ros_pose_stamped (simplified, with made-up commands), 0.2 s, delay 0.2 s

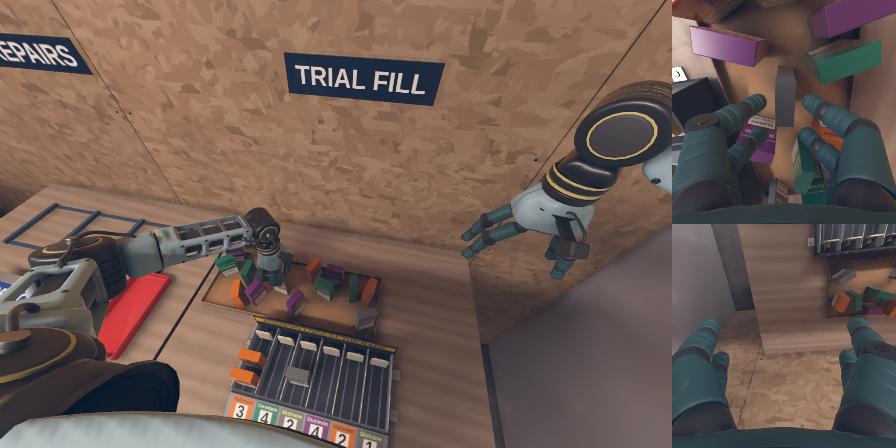R 441 -181 443, 0 0 -100, 0 100 0, 112, tips 19 -66 131, 19 66 131, -19 66 131, -19 -66 131. L 447 305 116, 0 0 -100, 100 -7 0, 31, tips 19 24 131, 19 -24 131, -19 -24 131, -19 24 131. Base. Head 17 49. Camera 129 24 786, 63 20 -75, 30 -95 0
right_pose: {position: {x: 0.4412, y: -0.1806, z: 0.4428}, orientation: {x: 0.000, y: -1.000, z: 0.000, w: 0.001}}
right_gripper: {position: 0.1117}
right_thumb: {thumb_x: 0.0186, thumb_y: -0.0659, thumb_z: 0.1311}
right_index: {index_x: 0.0186, index_y: 0.0657, index_z: 0.1312}
right_middle: {middle_x: -0.0186, middle_y: 0.0657, middle_z: 0.1312}
right_ring: {ring_x: -0.0186, ring_y: -0.0657, ring_z: 0.1312}
left_pose: {position: {x: 0.4474, y: 0.3052, z: 0.1165}, orientation: {x: 0.730, y: 0.683, z: -0.001, w: 0.001}}
left_gripper: {position: 0.0311}
left_thumb: {thumb_x: 0.0187, thumb_y: 0.0238, thumb_z: 0.1312}
left_index: {index_x: 0.0186, index_y: -0.0236, index_z: 0.1312}
left_middle: {middle_x: -0.0186, middle_y: -0.0237, middle_z: 0.1311}
left_ring: {ring_x: -0.0186, ring_y: 0.0237, ring_z: 0.1311}
base: {forward: 0.0000, left: 0.0000, turn_left: 0.000}
head: {pan: 0.301, tilt: 0.849}

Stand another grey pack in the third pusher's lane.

right_pose: {position: {x: 0.4411, y: -0.1806, z: 0.4427}, orientation: {x: 0.000, y: -1.000, z: 0.000, w: 0.001}}
left_pose: {position: {x: 0.4481, y: 0.3048, z: 0.0929}, orientation: {x: 0.737, y: 0.676, z: -0.001, w: 0.000}}
left_gripper: {position: 0.0250}
left_thumb: {thumb_x: 0.0187, thumb_y: 0.0188, thumb_z: 0.1312}
left_index: {index_x: 0.0186, index_y: -0.0185, index_z: 0.1312}
left_middle: {middle_x: -0.0186, middle_y: -0.0187, middle_z: 0.1311}
left_ring: {ring_x: -0.0186, ring_y: 0.0187, ring_z: 0.1311}
base: {forward: 0.0001, left: 0.0000, turn_left: 0.000}
